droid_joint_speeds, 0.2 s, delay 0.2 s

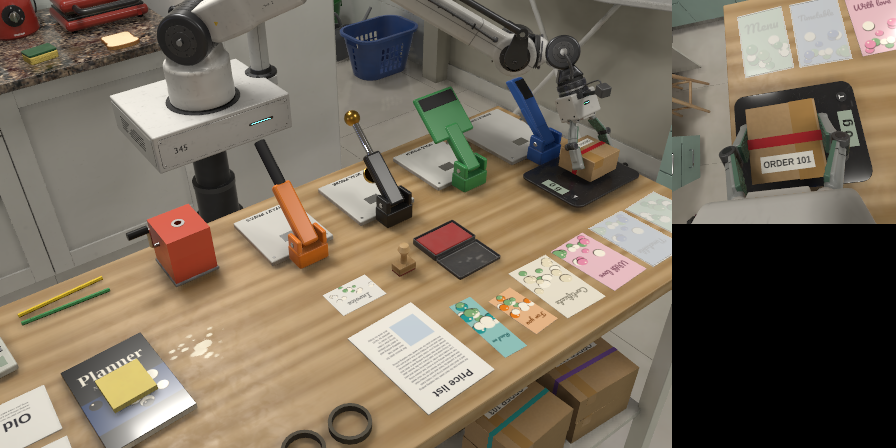R joints -44 66 119 -24 67 -132, 794 599 59, 54 0 -84, 0 -100 0, 91. Torso joints 374. Base. Camera 1580 -599 882, -68 43 -59, 56 82 -5

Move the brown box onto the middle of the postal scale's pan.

[0.00, 0.04, 0.03, 0.00, 0.00, 0.00, 0.29, 0.000, 0.000, 0.000, 0.00]
